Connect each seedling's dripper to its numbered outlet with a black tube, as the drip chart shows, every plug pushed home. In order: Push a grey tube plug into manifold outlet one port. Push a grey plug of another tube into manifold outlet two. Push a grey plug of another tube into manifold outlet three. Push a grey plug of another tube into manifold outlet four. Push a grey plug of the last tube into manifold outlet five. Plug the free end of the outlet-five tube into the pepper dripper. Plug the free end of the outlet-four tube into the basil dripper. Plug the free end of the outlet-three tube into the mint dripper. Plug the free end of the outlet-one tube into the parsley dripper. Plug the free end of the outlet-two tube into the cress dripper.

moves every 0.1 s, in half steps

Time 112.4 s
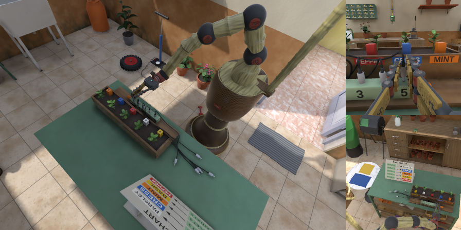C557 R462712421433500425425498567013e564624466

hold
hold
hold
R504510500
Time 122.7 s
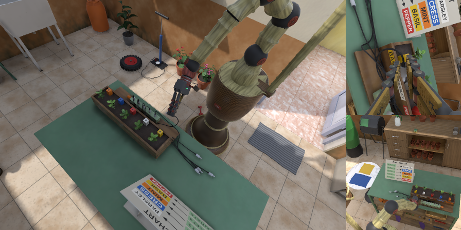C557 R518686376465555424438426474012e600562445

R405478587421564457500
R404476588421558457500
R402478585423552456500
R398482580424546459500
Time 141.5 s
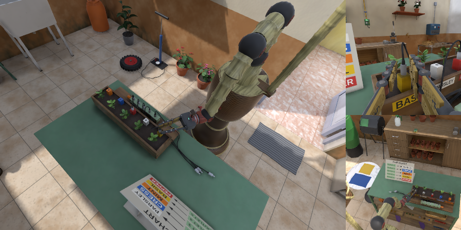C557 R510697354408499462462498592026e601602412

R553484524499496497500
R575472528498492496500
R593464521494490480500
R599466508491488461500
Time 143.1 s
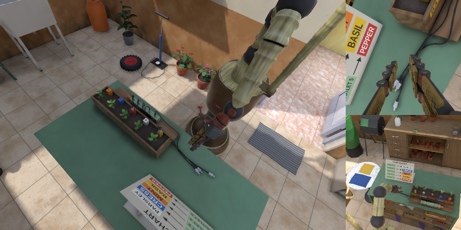C557 R549699332453584474515537592026e613556406

R504512472502520471500
R503514476503522473500
R502514478504522474500
R504512479504522474500
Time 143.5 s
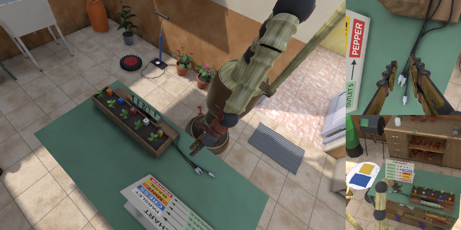C557 R550702326469594484538528588026e606556396

R505518470506530468500
R507530459512542458500
R509548451513544456500
R509566451512536463500
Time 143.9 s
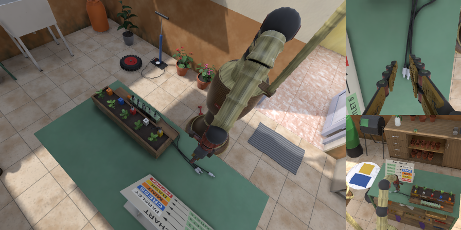C557 R552710316493600497566507575026e598566386

R508566469508524477500
R503548488502512489500
R503524502
hold
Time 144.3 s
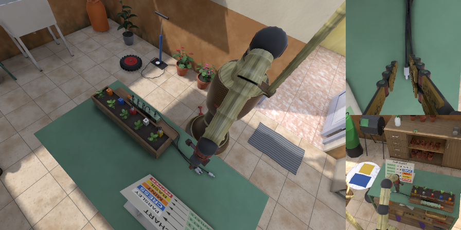C557 R553720313500600500572500569026e593577379

R500498504
hold
hold
hold
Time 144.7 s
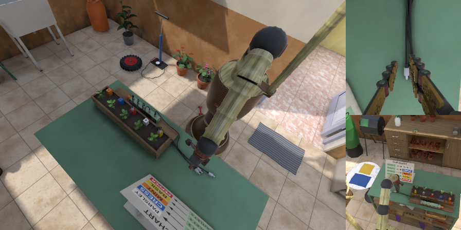C557 R552720313500600500572500569026e593577379

R501502503503500502500
R501510503504500505500
R501524503507500507500
R499532502510502511500
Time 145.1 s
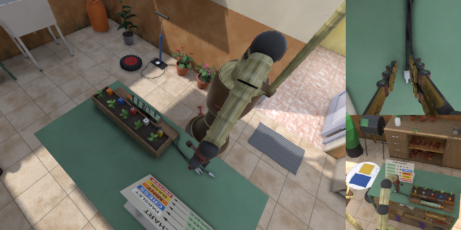C557 R552723313497600503572500569026e593580376

R501528503
R501518503
R497506501
R492506497500500500500
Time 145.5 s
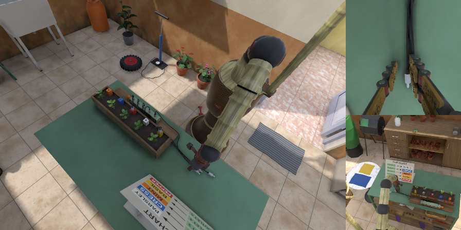C557 R552727313494600506572500569026e593583374

R486508491
R485506486
R484502485
R486496489
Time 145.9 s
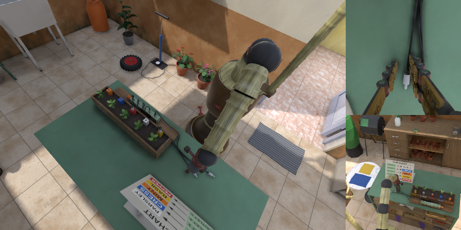C557 R548729309494600507572499569027e592587372

R490496496
R494496498
hold
hold
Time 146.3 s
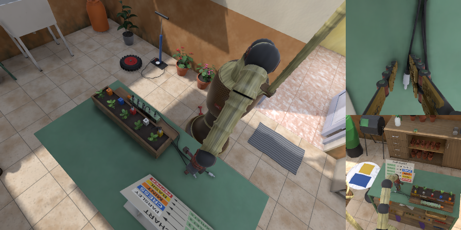C557 R547729309494600507572500569026e591588372

R499496502
hold
hold
hold
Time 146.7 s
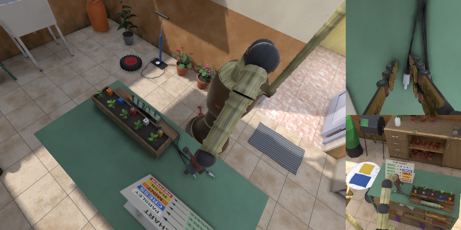C557 R547729308494600507572500569026e591588372

hold
hold
hold
hold
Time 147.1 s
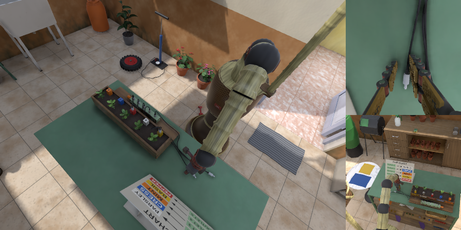C557 R547729309494600507572500569026e591588372

R510496504493510496500
R518496502488518490500
R519496496488518490500
R518496490491512492500
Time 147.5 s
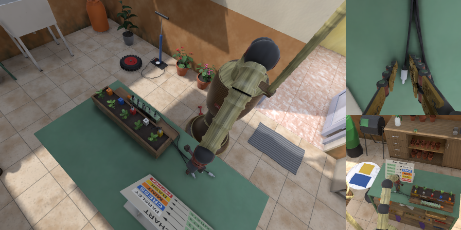C557 R550729308500600500579500561026e590586373

hold
R504496498498502499500
hold
R501496503500500500474
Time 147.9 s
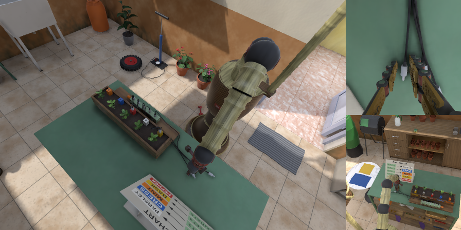C557 R551729307501600499580500560026e591586373

hold
hold
hold
hold
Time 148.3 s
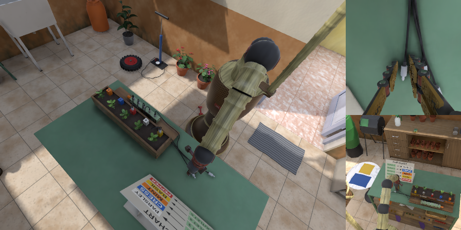C557 R551729307501600499580500560021e591586373

hold
hold
hold
hold
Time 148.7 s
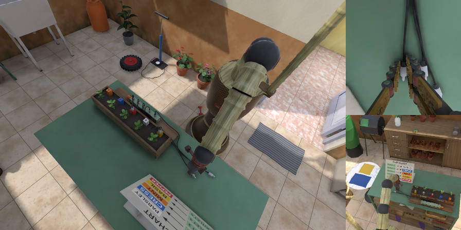C557 R551729307501600499580500560013e591586373

hold
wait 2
R501482503
R500464504
R500432504498502499500
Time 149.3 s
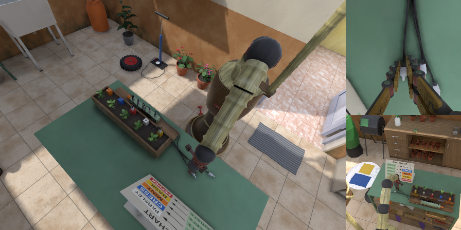C557 R551724307501600499580500560013e591584374

R501408510498506499500
R499388523494518498500
R497384543489532498500
R495394568483552497500
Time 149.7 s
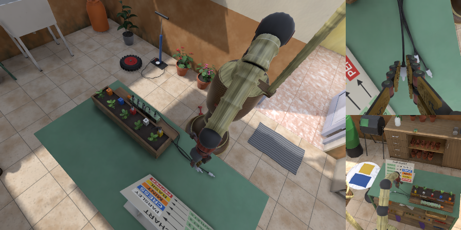C557 R551703312500600492589503545013e595569385

R495416591478568493500
R495442606471584489500
R491460608466592486500
R488476601467588481500
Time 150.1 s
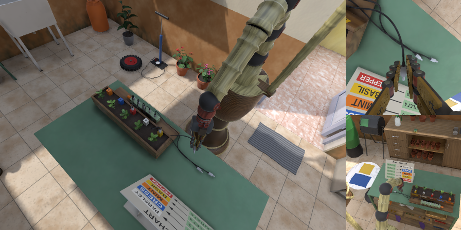C557 R549692333497596471599499485013e599552407

R483482591470582481500
R477486582471576479500
R473486577471572479500
R469486575469570478500
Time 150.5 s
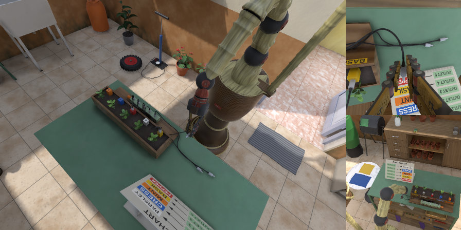C557 R544689350490588454576477439013e601546422

R464486576466570479500
R456486577463572477500e496506552
R445486579458576473500
R433486583452582467500
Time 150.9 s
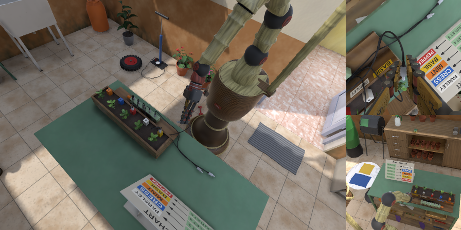C557 R536687363479578441537450422013e602547434

R421486587444582465500
R414486588439580462500
R410486587436574462500
R407484588434568463500
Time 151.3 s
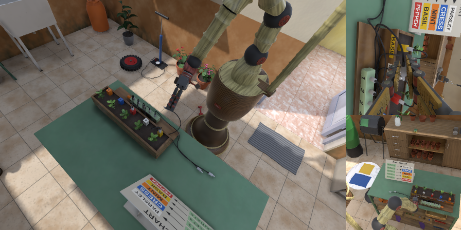C557 R519685381460558429478419446012e593552443

R407484588434560463500
R410486587432552462500
R412486587431546463500
R412486587433540465500
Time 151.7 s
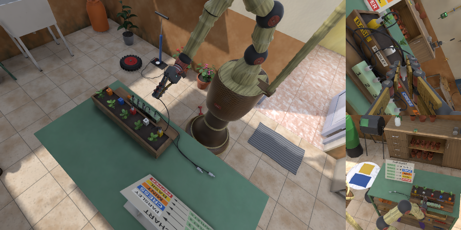C557 R497682402443533425441420509012e578561454

R411484585435534464500
R411484585437530465500
R410486583439526466500
R408488579439522466500
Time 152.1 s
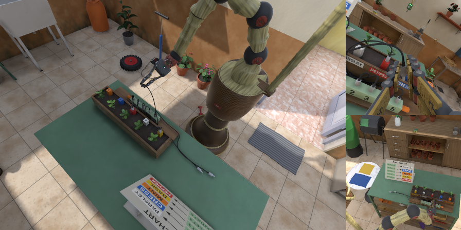C557 R479680418435517426431446548012e566571465

R402494568444518469500
R395500554451514473500
R390512525460508477500
R390522490470500481500
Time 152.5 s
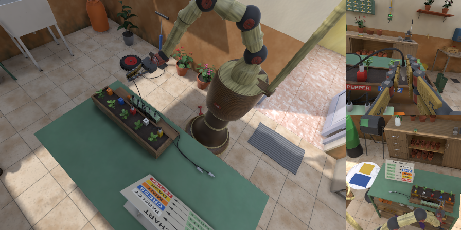C557 R454681429431504428428485568013e554584471

R397532457478494486500
R404538435488492493500
R413536447495494497500
R418524484
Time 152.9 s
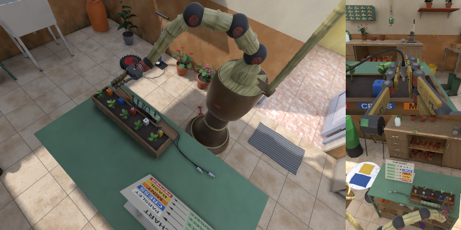C557 R433689420435501424424495564012e542602467

R433512517500502500500
R455504526502504501500
R478500517
hold
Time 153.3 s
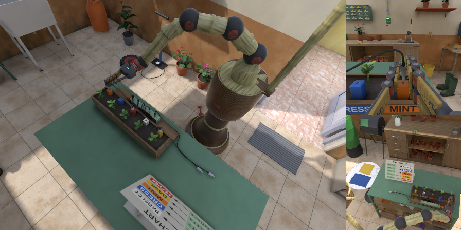C557 R424691424434501425425495566012e538610468

hold
R503496495500502500500
R503496499
hold
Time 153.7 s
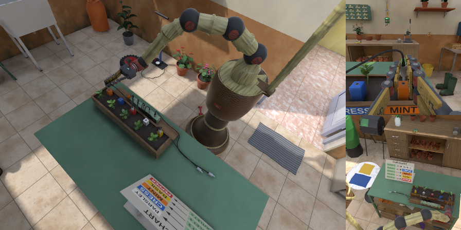C557 R424691424433501425425495566012e538609468

hold
R503500499498500496500
R503504499496500495500
R503506499
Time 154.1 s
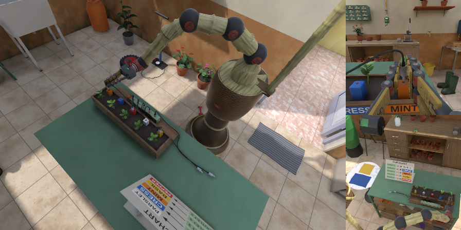C557 R424692424434501425425498566012e538610468

R504506500
R504506500
R504506500
R503502499
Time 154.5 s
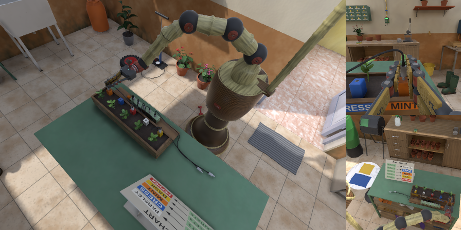C557 R424694424434501425425498566012e537612468

hold
hold
R503512499
R503522499
R504528500
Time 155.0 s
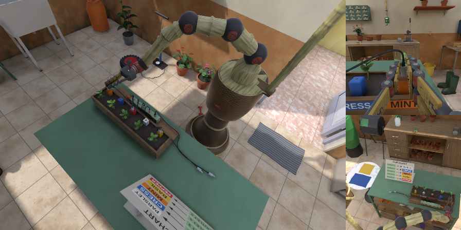C557 R424695424434500425425498566013e537614468

R504528500
R504528500
hold
R504516500
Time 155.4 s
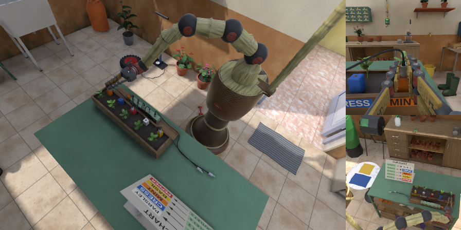C557 R424697424434499425425497566013e536617468

R504512500
R504506500
R503500499
hold
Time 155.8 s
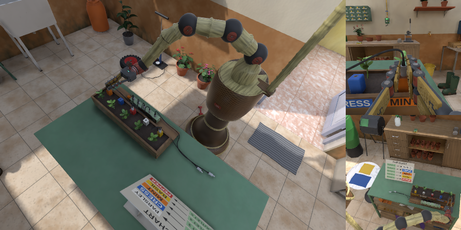C557 R424697424434500425425498566012e536616468

hold
R503500499501500498513
hold
hold
hold
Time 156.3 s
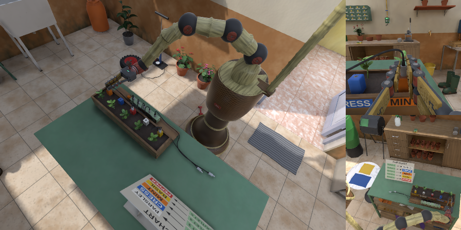C557 R424697424434501425425498566014e536615468

hold
hold
hold
R504492500
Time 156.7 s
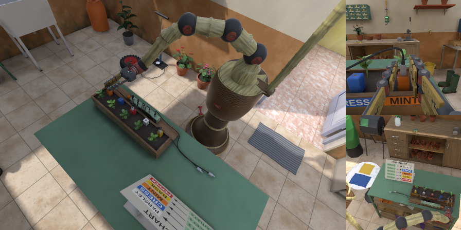C557 R424697424434501425425498566026e537615468

R510492506502502501500
R518492516
R534486536500506500500
R552474556500508500500
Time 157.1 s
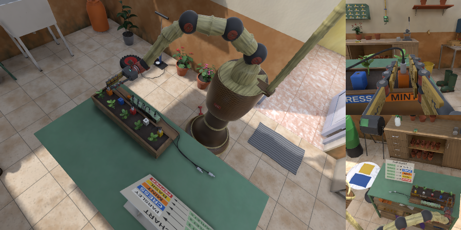C557 R426697426433502426426498567026e538611470

R575466543503506502500
R594466498510500506500
R604476447519494512500
R603484419529488518500
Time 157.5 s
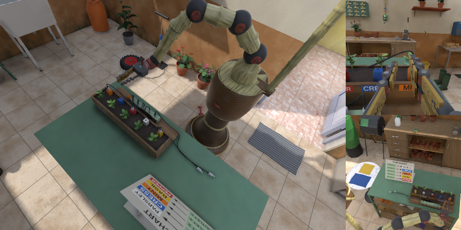C557 R445691429430504428428490569026e546597470

R600490409540482527500
R595492409550478534500
R595492409558476539500
R596492407562474544500
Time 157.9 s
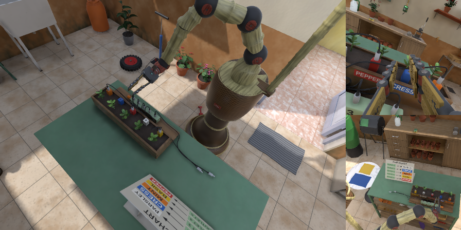C557 R465690411438515423427453550026e554585461

R598492405566470546500
R598494405566466546500
R596494407567462547500
R595496409570458547500
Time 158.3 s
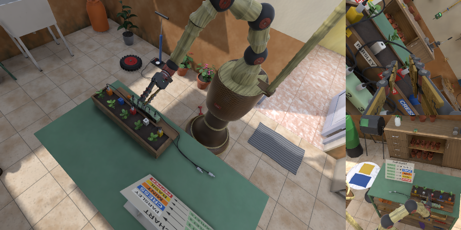C557 R482689394446529421441420511026e567573450

R595498409572452548500
R597500410572446548500
R596504412570438547500
R593504412567432547500
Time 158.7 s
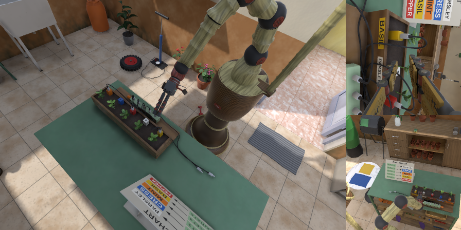C557 R504690373461555427485417446026e582562439

R591508416564426545500
R589512419562420541500
R584514423558416539500
R580516425554414539500
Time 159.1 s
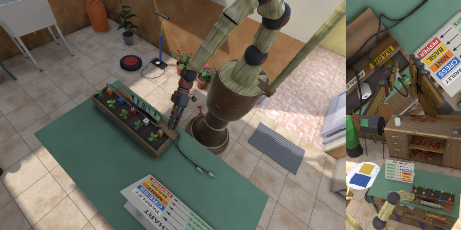C557 R522693356478576439545453424026e592556429

R577518430547414534500
R570516438541418528500
R565516442539420525500
R564514443537418523500
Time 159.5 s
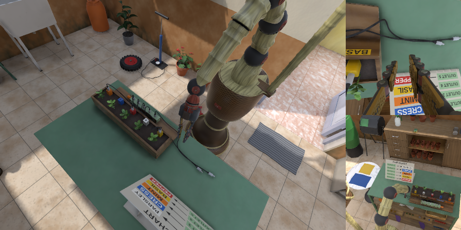C557 R537697342491590457590489457026e594554416

R565514442536414522500
R568516441535410520500
R570516438534404517500
R575518434531402515500
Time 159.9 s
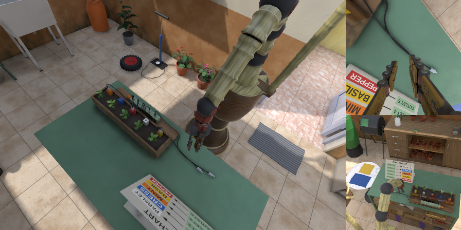C557 R551701329498598478598506520026e598557402

R578520429529402511500
R585530426525412509500
R584536423520424506500
R573550433512444503500
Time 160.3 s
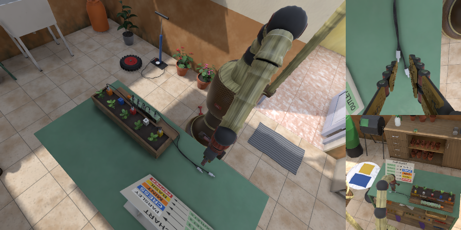C557 R568707313500600497565503576026e604567385

R556560448507464500500
R532558475503482499500
R511542493
R500520504
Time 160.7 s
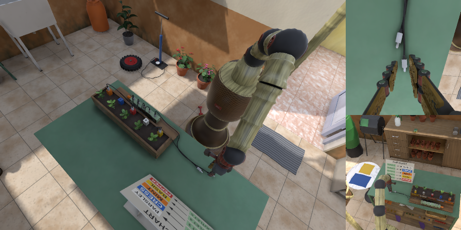C557 R576719305500600502551499586026e606576375

hold
hold
hold
R501504503
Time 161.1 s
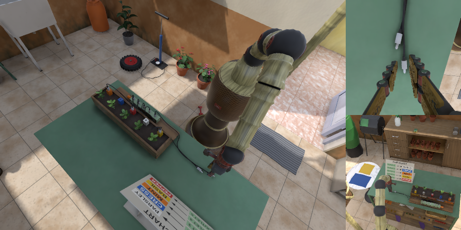C557 R576720305500600500551500586026e606577375

R501514503
R500528504
R500536504
R500532504
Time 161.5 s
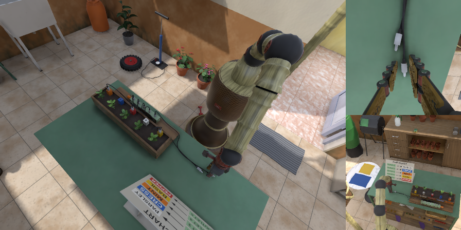C557 R576726306500600501551500586026e605580373

R500520504
hold
hold
R501496503
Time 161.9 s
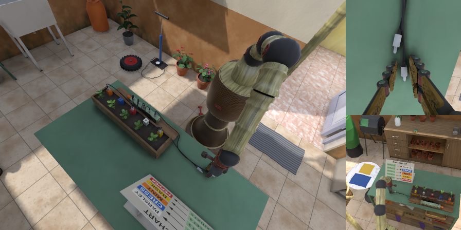C557 R576729306500600500551500586026e604582372

R501498503500498500474
hold
hold
hold
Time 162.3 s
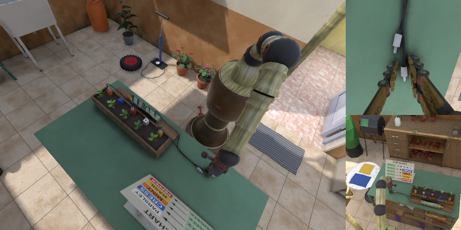C557 R576729306500600501551500586021e604582372

hold
hold
hold
hold
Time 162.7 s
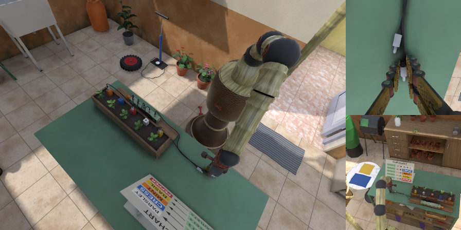C557 R576729306500600501551500586013e604582372

hold
hold
R501482503
R501464503
R498432503497498501500
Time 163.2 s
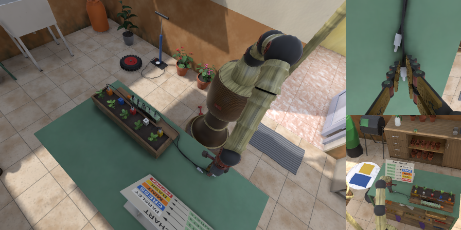C557 R576725306500600500550500586012e605580373

R497408508498496503500
R487388520493488512500
R475388539486478522500
R461398558480468535500
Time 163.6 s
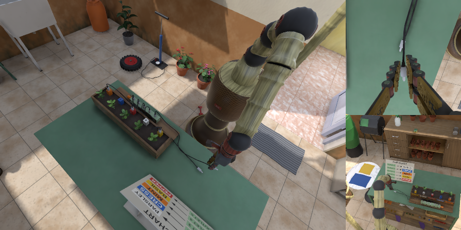C557 R572703311489599491539512591012e610564385

R453418570479464544500
R457444565485468543500
R463464555489476536500
R465476549491480532500
